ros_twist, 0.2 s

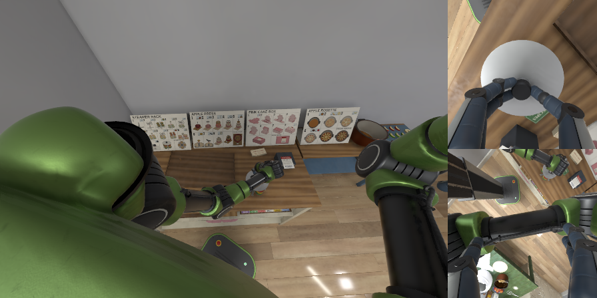R 274 -204 1613, 0 0 -100, 100 0 0, 126, tips 0 -75 146, 12 74 147, -12 74 147. L 562 81 921, -1 -1 -100, 38 93 -1, 21, tips 0 20 144, 12 -17 146, -12 -19 146. Base. Head 33 54. Camera 96 39 1819, 49 32 -81, 54 -84 0

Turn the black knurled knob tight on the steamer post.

right_twist: {linear: {x: -0.001, y: 0.002, z: 0.000}, angular: {x: 0.00, y: 0.00, z: 0.00}}
right_gripper: {position: 0.126}
right_thumb: {thumb_x: 0.000, thumb_y: 0.000, thumb_z: 0.000}
right_index: {index_x: 0.000, index_y: 0.000, index_z: 0.000}
right_middle: {middle_x: 0.000, middle_y: 0.000, middle_z: 0.000}
left_twist: {linear: {x: 0.002, y: 0.002, z: 0.000}, angular: {x: -0.01, y: 0.03, z: -2.08}}
left_gripper: {position: 0.006}
left_thumb: {thumb_x: 0.000, thumb_y: 0.000, thumb_z: 0.000}
left_index: {index_x: 0.000, index_y: 0.000, index_z: 0.000}
left_middle: {middle_x: 0.000, middle_y: 0.000, middle_z: 0.000}
cmd_vel: {linear: {x: 0.000, y: 0.000}, angular: {z: 0.00}}
head: {pan: 0.00, tilt: 0.00}
